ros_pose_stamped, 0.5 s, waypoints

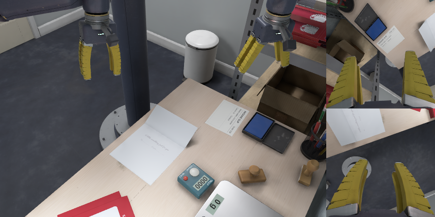R 497 -160 935, 19 -11 -97, 21 -97 15, 67. L 593 311 943, 0 0 -100, 0 -100 0, 110. Camera 1158 -138 1434, -68 17 -71, 25 97 0
right_pose: {position: {x: 0.4969, y: -0.1601, z: 0.9345}, orientation: {x: 0.987, y: 0.111, z: 0.090, w: 0.068}}
right_gripper: {position: 0.0672}
left_pose: {position: {x: 0.5931, y: 0.3114, z: 0.9428}, orientation: {x: -1.000, y: 0.000, z: 0.000, w: 0.000}}
left_gripper: {position: 0.1101}

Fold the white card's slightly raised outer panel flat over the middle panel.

right_pose: {position: {x: 0.5010, y: 0.0112, z: 0.8525}, orientation: {x: 0.912, y: 0.289, z: 0.237, w: 0.171}}
right_gripper: {position: 0.0503}
left_pose: {position: {x: 0.5929, y: 0.3116, z: 0.9430}, orientation: {x: -1.000, y: 0.000, z: 0.000, w: 0.000}}
